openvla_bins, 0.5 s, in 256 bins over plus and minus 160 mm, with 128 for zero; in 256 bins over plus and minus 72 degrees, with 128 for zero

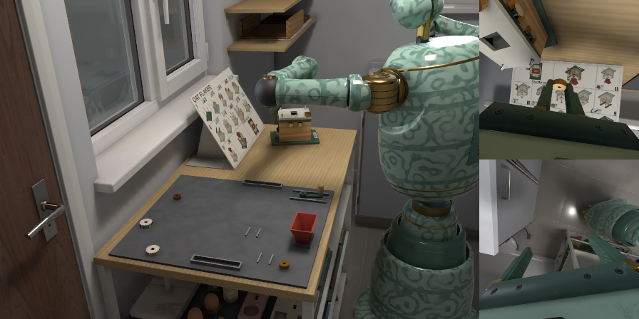R 764 -365 2006, 4 90 43, 21 41 -89, 110. L 132 -187 1804, -45 63 63, -52 39 -76, 23. Base. Camera 772, -5 -90 -43

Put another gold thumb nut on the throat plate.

128 128 128 128 128 128 255 150 116 166 128 128 128 1 128 128 128
